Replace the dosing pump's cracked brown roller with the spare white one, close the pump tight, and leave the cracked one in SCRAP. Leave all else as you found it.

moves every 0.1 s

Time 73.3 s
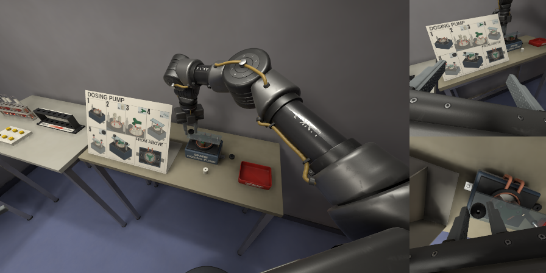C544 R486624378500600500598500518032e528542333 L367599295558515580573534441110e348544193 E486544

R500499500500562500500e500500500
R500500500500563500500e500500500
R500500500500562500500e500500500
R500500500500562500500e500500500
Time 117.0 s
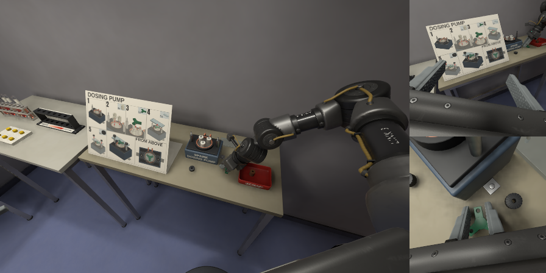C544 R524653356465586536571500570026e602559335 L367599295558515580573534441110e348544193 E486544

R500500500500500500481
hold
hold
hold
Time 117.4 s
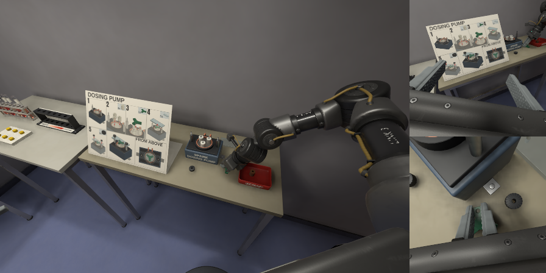C544 R524653356465587536571500570013e602559335 L367599295558515580573534441110e348544193 E486544

hold
hold
R500489500
R500476500e500479500
R500459500
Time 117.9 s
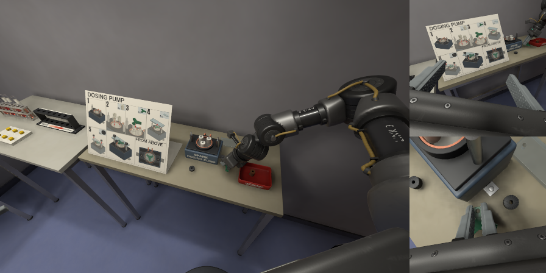C544 R524649356464586536571500570013e603556335 L367599295558515580573534441110e348544193 E486544

R499449500
R494443504
R489445510
R478454519e479462502
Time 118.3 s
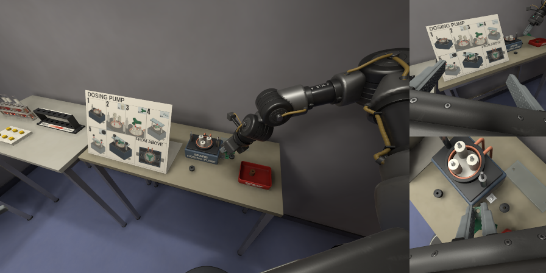C544 R521626359464586536571500570013e602541334 L367599295558515580573534441110e348544193 E486544

R469463528e468470506
R461475534
R458485536500501500500
R458497536
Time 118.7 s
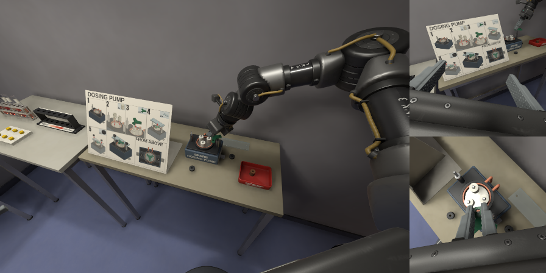C544 R506617371465587535572500570013e589533337 L367599295558515580573534441110e348544193 E486544

R463509532
R475519522
R488523511
R498517503
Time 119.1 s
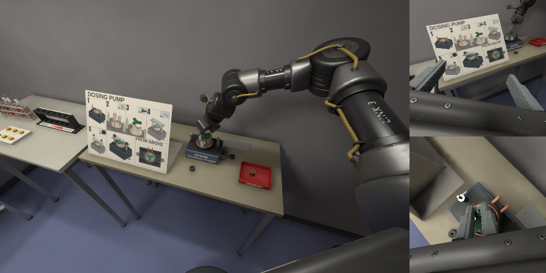C544 R497624378465587536572500570013e577538340 L367599295558515580573533441110e348544193 E486544

R501508500501500500500
hold
R500500499
hold
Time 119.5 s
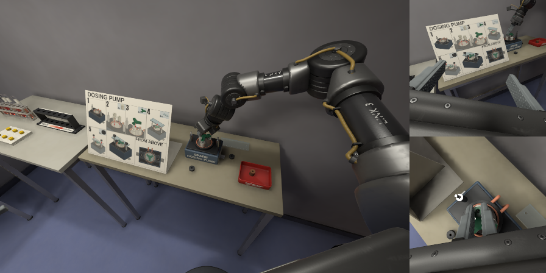C544 R497625379465586536572500570013e576540340 L367599295558515580573534441110e348544193 E486544

R500502500
R500506500
R500509500
R500510500
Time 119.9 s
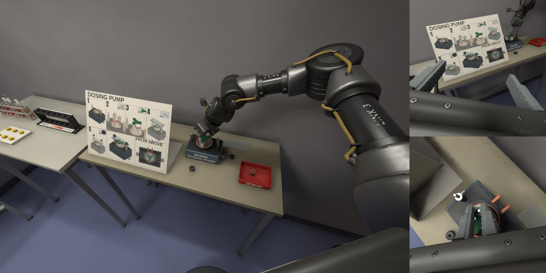C544 R497627379465587536572500570013e576541341 L367599295558515580573534441110e348544193 E486544

R500507500
hold
hold
R500501500500500500514
hold
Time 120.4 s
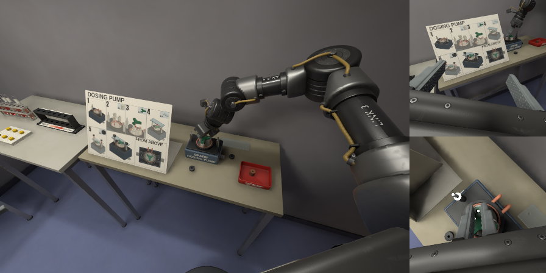C544 R497629379465586536572500570015e576542341 L367599295558515580573534441110e348544193 E486544

hold
hold
R501498500
R501488500500499500500
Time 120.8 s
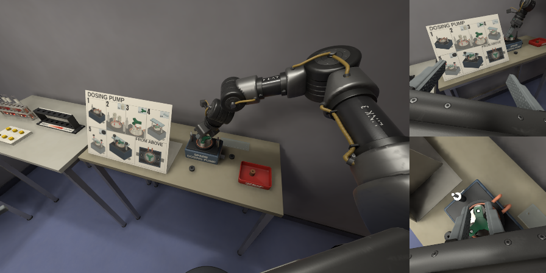C544 R497628379465587536572500570027e576542341 L367599295558515580573534441110e348544193 E486544

R503477501500497500500e507482496
R513471504501492501500e521480493
R527474506501488501539
R543488510500487501500
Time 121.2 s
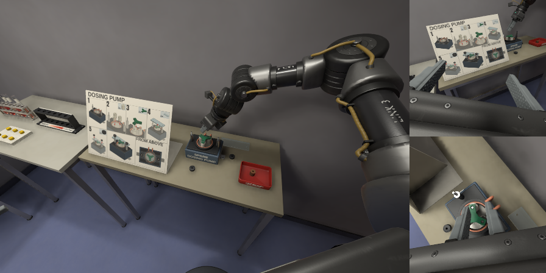C544 R504619380461586533564499577034e583536339 L368599295558515580573533441110e348544193 E486544

R553502514500487502500
R558513516500487502500
R557516515501487502500
R553521514501486501500e536515487
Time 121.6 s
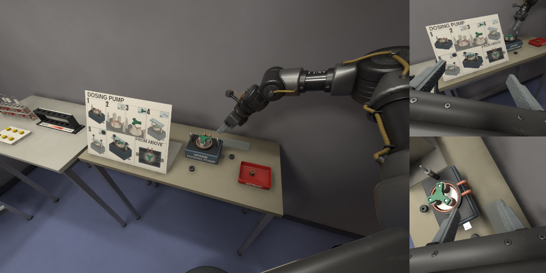C544 R525623386454585526549500587066e601540334 L367599295558515580573534441110e348544193 E486544

R548529511501485501500e525517491
R537540508501485501500e512522497
R526548506501487502500e504531501
R513546503500490501500e500535504
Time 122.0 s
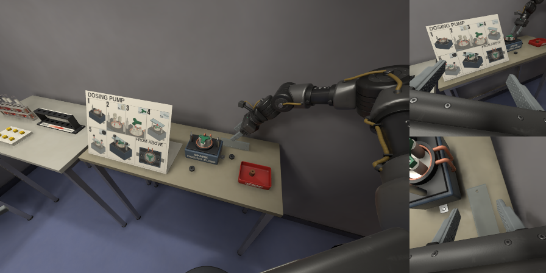C544 R538640389448584517532500595066e608549332 L367600295558515580573534441110e348545193 E486544

R505535501500493501500
R500519499
R499506499
R500500500501500500500
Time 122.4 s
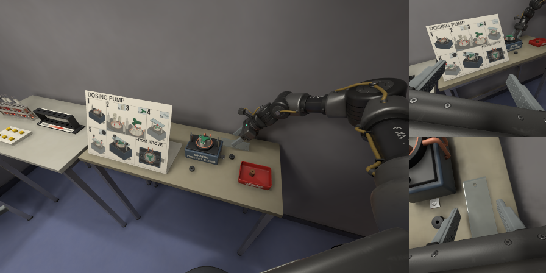C544 R539646389447583515527500596066e607557333 L367599295558515580573534441110e348544193 E486544

hold
hold
R500508500
R500515500
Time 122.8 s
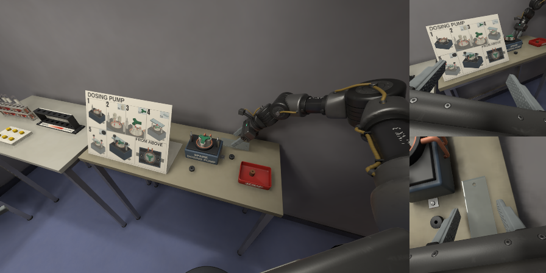C544 R539648390447583515527500596066e607557333 L367599295558515580573534441110e348544193 E486544

R500519499
R500516500
R500509500500500500500
R500504500
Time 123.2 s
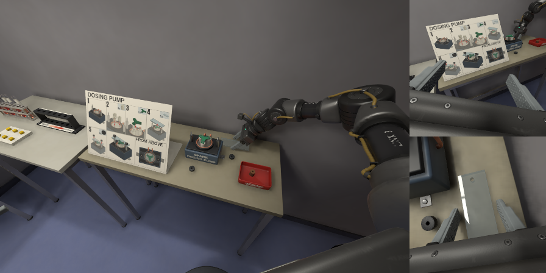C544 R539653389447583515527500596066e606561333 L367599295558515580573534441110e348544193 E486544

hold
R500500500500500500476
hold
hold
hold
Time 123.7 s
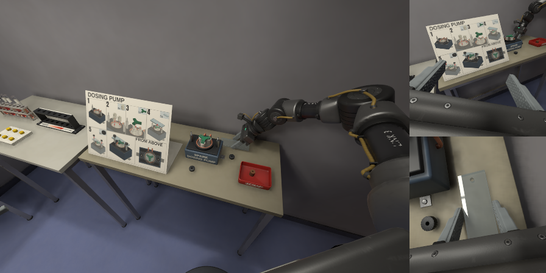C544 R539653390447583515527500596052e605561333 L367599295558515580573534441110e348544193 E486544

hold
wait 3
R500488500
R500474500
R500456500
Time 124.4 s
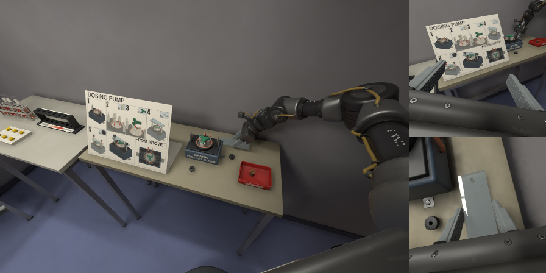C544 R539649389447583515527500596051e607558333 L367599295558515580573534441110e348544193 E486544

R499447499
R491442496
R482445493
R468455488e491471501
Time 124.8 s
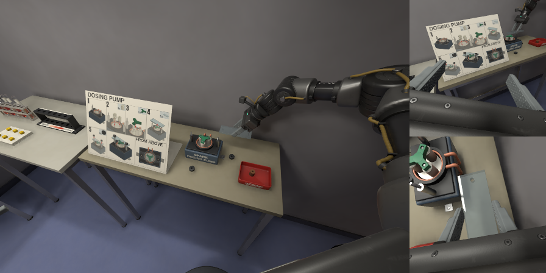C544 R536628388447583515527500596051e609547331 L367599295558515580573534441110e348545193 E486544

R457466485
R448480481
R444487480
R444493479
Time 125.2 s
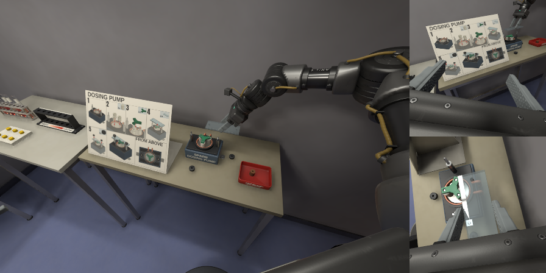C544 R517618381447583515527500596051e601540334 L367599295558515580573534441110e348544193 E486544

R447495481
R459501484
R473507489
R488507495
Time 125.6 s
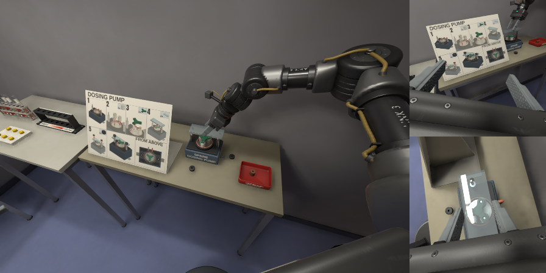C544 R502618375447584515527500596051e591540338 L367599295558515580573534441110e348544193 E486544

hold
hold
hold
hold
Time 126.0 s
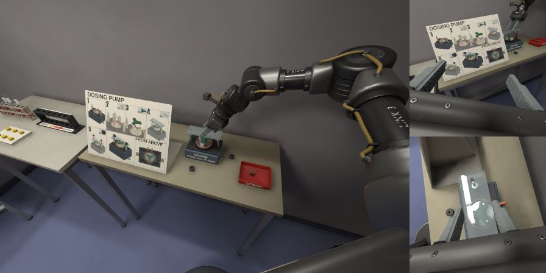C544 R500619375447583515527500596051e590541338 L367599295558515580573534441110e348544193 E486544

R499504500
R500508500
R500512500
R501512500
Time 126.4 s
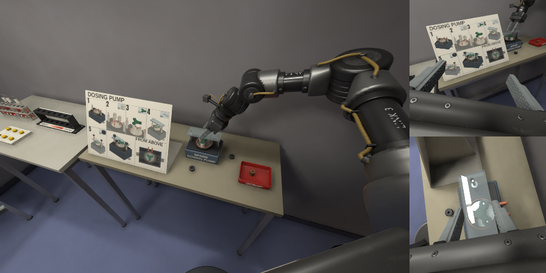C544 R500622375447583515527500596051e590543338 L367599295558515580573534441110e348544193 E486544

R500512500
R500512500e499504501
hold
hold
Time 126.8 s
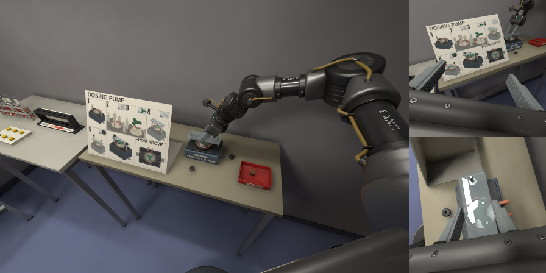C544 R500626375447583515527500596051e589545339 L367599295558515580573534441110e348544193 E486544

hold
R500501500500500500515
hold
hold
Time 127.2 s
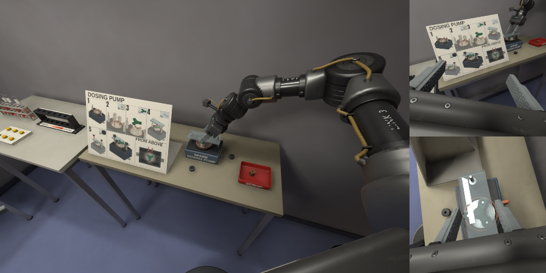C544 R500626375447583515527500596066e589545339 L367599295558515580573534441110e348544193 E486544

hold
R500498499
R501490499500500499500
R500481497499499497500
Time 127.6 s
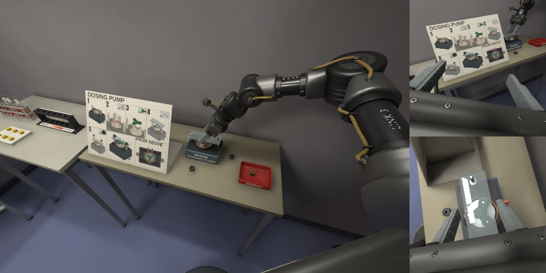C544 R500624375447584515527500596066e589544339 L367599295558515580573534441110e348544193 E486544

R495478490498496493500
R489483481498493489472
R482493469497492486500
R478503462497491485500
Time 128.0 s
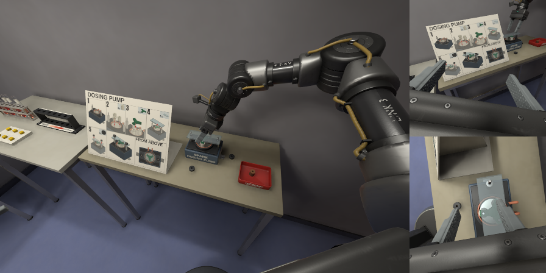C544 R495619366459591508519500598057e580535339 L367599295558515580573534441110e348544193 E486544

R477513460497491484500
R480520464498490484500
R485528470498490484500
R489536476498490483500
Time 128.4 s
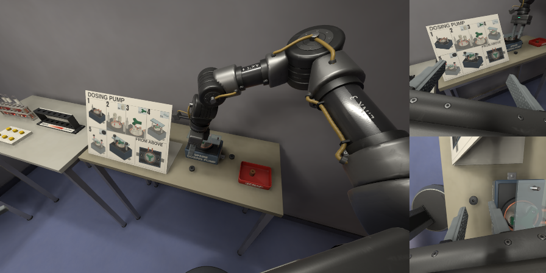C544 R488628353479598502506500600038e561533340 L367599295558515580573534441110e348544193 E486544

R495544485499491483500
R498547492500491484500e450521496
R502541497500493488500e460519495
R502530499500495492500e473516496
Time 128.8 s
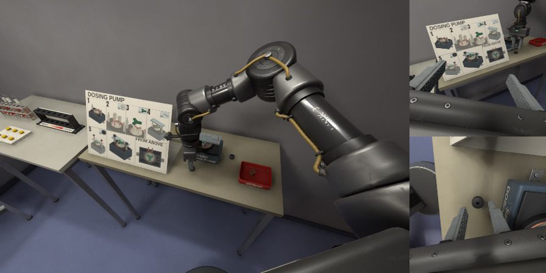C544 R488644350497600500495500600038e542540338 L367599295558515580573533441110e348544193 E486544

R502516500500497496500
hold
hold
hold
hold
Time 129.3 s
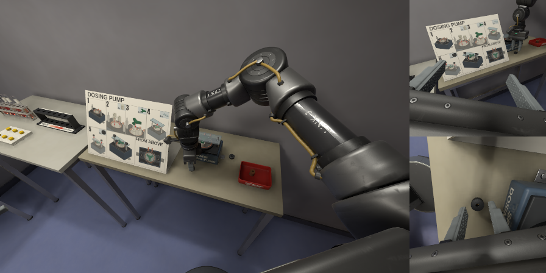C544 R488647350500600500493500600038e538543337 L367599295558515580573534441110e348544193 E486544

R501508499
R501516499
R501520499
R500515500
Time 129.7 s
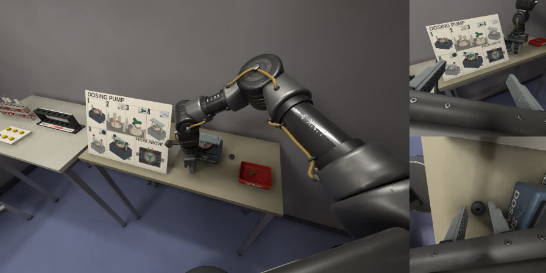C544 R488652349500600500493500600038e537546338 L367599295558515580573534441110e348544193 E486544

R500509500
hold
hold
R501500500500500500475
hold
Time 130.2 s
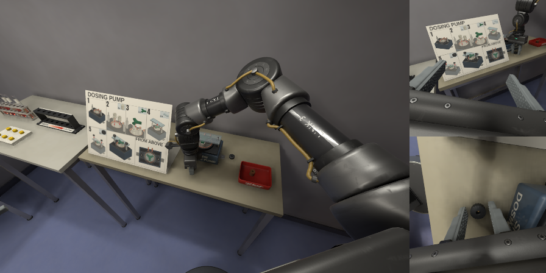C544 R488654349500600500493500600038e537548338 L367599295558515580573534441110e348544193 E486544

R500500500
hold
hold
hold
R501489500500501500500
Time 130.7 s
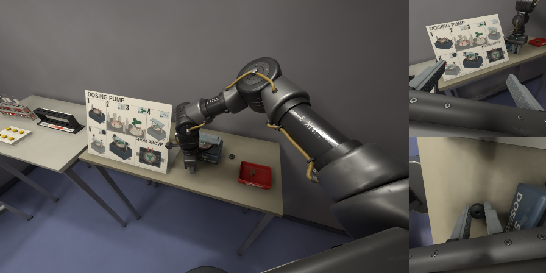C544 R488654349500600500493500600025e537548338 L367599295558515580573534441110e348544193 E486544

R501478500500502500500
R500461500501505500500
R500452500500507499500
R499446505500508500500
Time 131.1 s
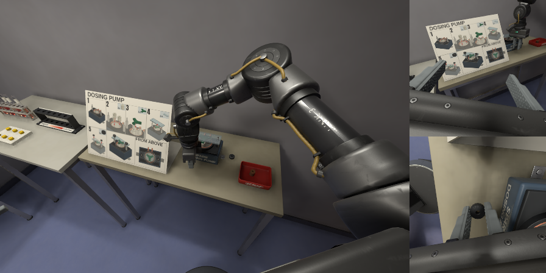C544 R488641349500600500498499600025e539539337 L367599295558515580573534441110e348544193 E486544

R500447511499508500500
R500450521500509500500
R499455531500509500500
R499464540500509499500
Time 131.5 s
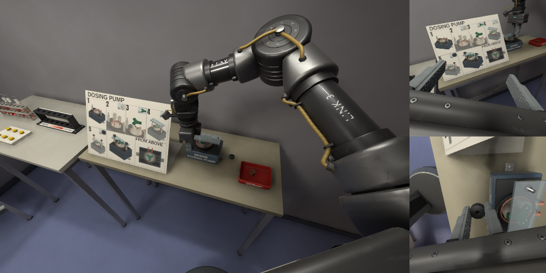C544 R487624355500600500509500600025e541528335 L367599295558515580573534441110e348544193 E486544

R498472546500509499500
R498487549500510500500
R498500546501510500500
R500513531501508500500
